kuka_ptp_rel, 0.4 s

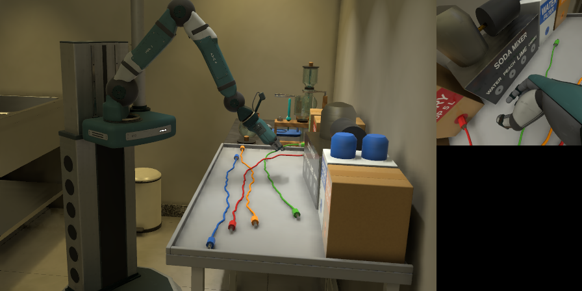R joints -41 31 123 -17 94, 471 395 126, 5 83 -56, 80 -36 -48, 19, tips 15 23 124, 15 70 125, 6 43 74. Torso joints 593. Base. Camera 1432 -1040 540, -64 73 -24, 75 66 2

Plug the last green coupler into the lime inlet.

PTP_REL {A1 10.36, A2 -5.29, A3 5.86, A4 -2.64, A5 -37.30}
GRIP(18.8)
